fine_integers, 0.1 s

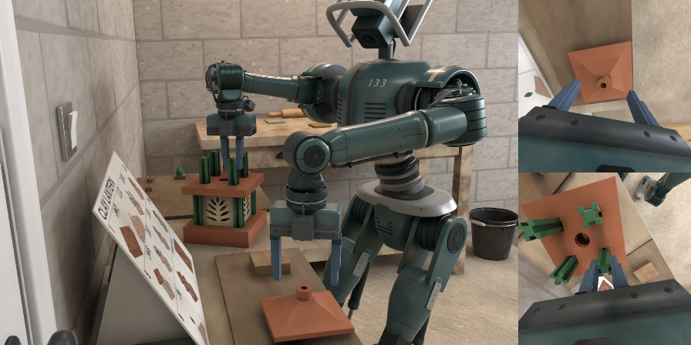R 466 -78 197, 0 0 -100, -64 77 0, 22. L 589 351 104, 1 0 -100, -68 73 -1, 84. Base. Camera 1089 965 479, -54 -81 -24, -83 56 -3
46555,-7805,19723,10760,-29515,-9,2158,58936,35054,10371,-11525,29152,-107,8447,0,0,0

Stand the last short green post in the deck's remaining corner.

46557,-7807,19637,10755,-29503,-21,3158,58947,35054,10356,-11526,29154,-105,8447,3,2,0
